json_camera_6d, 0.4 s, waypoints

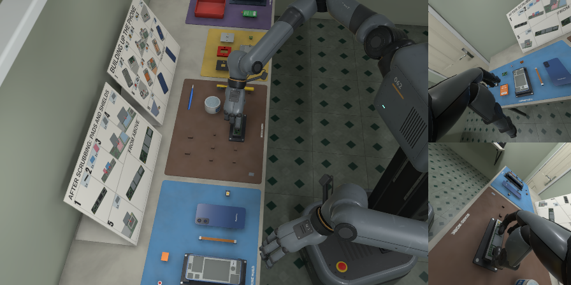R 81 -76 1558, 0 58 82, -23 80 -56, 15, tips 17 24 108, 26 67 108, 6 44 65, -13 42 58. L 179 253 1056, 1 58 82, 96 -23 16, 96, tips 17 13 122, 29 -106 123, 6 -107 125, -18 -107 121. Camera 2074, -1 -58 -82
{"right": {"position": [0.081, -0.076, 1.558], "rotation": [0.973, 0.188, -0.132, -0.230, 0.796, -0.560], "gripper": 0.015, "thumb": [0.017, 0.024, 0.108], "index": [0.026, 0.067, 0.108], "middle": [0.006, 0.044, 0.065], "ring": [-0.013, 0.042, 0.058]}, "left": {"position": [0.179, 0.253, 1.056], "rotation": [-0.280, -0.782, 0.557, 0.960, -0.231, 0.158], "gripper": 0.096, "thumb": [0.017, 0.013, 0.122], "index": [0.029, -0.106, 0.123], "middle": [0.006, -0.107, 0.125], "ring": [-0.018, -0.107, 0.121]}}

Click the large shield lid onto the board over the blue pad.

{"right": {"position": [0.085, -0.070, 1.527], "rotation": [0.971, 0.199, -0.133, -0.239, 0.797, -0.555], "gripper": 0.009, "thumb": [0.017, 0.029, 0.108], "index": [0.025, 0.063, 0.109], "middle": [0.006, 0.044, 0.074], "ring": [-0.013, 0.040, 0.067]}, "left": {"position": [0.179, 0.253, 1.056], "rotation": [-0.280, -0.781, 0.557, 0.960, -0.231, 0.158], "gripper": 0.096, "thumb": [0.017, 0.013, 0.122], "index": [0.029, -0.106, 0.123], "middle": [0.006, -0.107, 0.125], "ring": [-0.018, -0.107, 0.121]}}
